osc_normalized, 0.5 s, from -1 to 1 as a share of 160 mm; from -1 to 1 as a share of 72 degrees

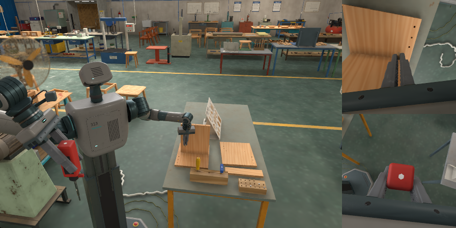R 602 -265 785, 29 41 -87, 82 -57 0, 42. L 4 662 179, -19 9 -98, -47 -88 1, 6. Base. Camera 1235 -366 1220, -73 53 -44, 59 81 -1

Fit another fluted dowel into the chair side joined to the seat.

[0.001, -0.002, -0.001, 0.000, 0.000, 0.000, 0.50, -0.326, -0.070, -0.559, -0.002, 0.000, 0.077, 1.00, 0.000, 0.000, 0.000]
